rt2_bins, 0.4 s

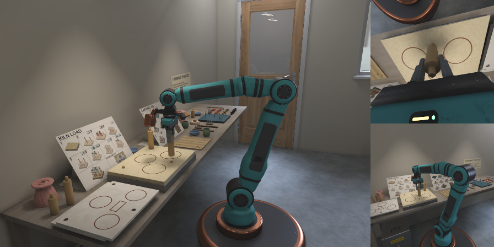R 425 -36 193, 0 -1 -100, 36 93 -1, 33. Base. Camera 331 1277 648, 1 -96 -27, -100 0 -3

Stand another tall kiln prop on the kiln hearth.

0 128 129 121 128 129 128 255 128 128 128
